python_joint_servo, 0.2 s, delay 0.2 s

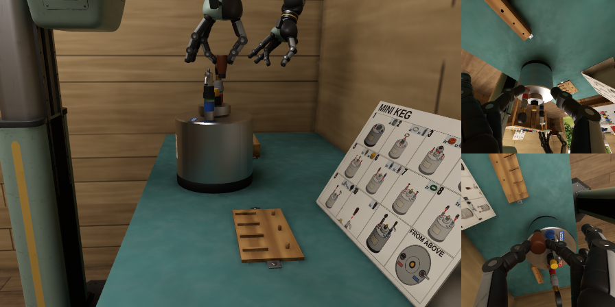R joints 118 33 -110 129 -71 16 16, 400 -126 369, -2 1 -100, -98 20 2, 19, tips 0 -20 144, 23 77 145, 0 17 145, -23 78 145. L joints 110 21 -142 58 -65 65 -101, 605 254 346, -31 -32 -89, 71 -70 0, 42, tips 0 31 145, 23 -102 129, 0 -29 147, -23 -101 131. Torso joints 825. Base. Camera 355 -1030 388, 7 96 -28, 100 -7 0
right.servo_j([2.060, 0.580, -1.928, 2.258, -1.240, 0.281, 0.283])
right.gripper.move(0.019)
right.move_thumb(0.000, -0.020, 0.144)
right.move_index(0.023, 0.077, 0.145)
right.move_middle(0.000, 0.017, 0.145)
right.move_ring(-0.023, 0.078, 0.145)
left.servo_j([1.919, 0.375, -2.487, 1.007, -1.140, 1.133, -1.763])
left.gripper.move(0.042)
left.move_thumb(0.000, 0.031, 0.145)
left.move_index(0.023, -0.102, 0.129)
left.move_middle(0.000, -0.029, 0.147)
left.move_ring(-0.023, -0.101, 0.131)
torso.move(0.825)
base.move(0.000, 0.000, 0.000)

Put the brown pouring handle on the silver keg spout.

right.servo_j([2.176, 0.422, -1.834, 2.247, -1.203, 0.445, 0.437])
right.gripper.move(0.005)
right.move_thumb(0.000, -0.005, 0.139)
right.move_middle(0.000, -0.004, 0.136)
left.servo_j([1.918, 0.373, -2.487, 1.005, -1.139, 1.134, -1.763])
left.gripper.move(0.043)
left.move_ring(-0.023, -0.103, 0.129)
